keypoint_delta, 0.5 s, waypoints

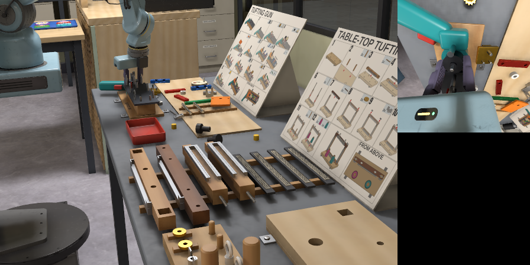R -216 413 1718, -10 98 18, 86 0 50, 35. Base. Camera 1218, -1 33 94, 100 4 0

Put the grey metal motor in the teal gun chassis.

R500494500487500492513500508
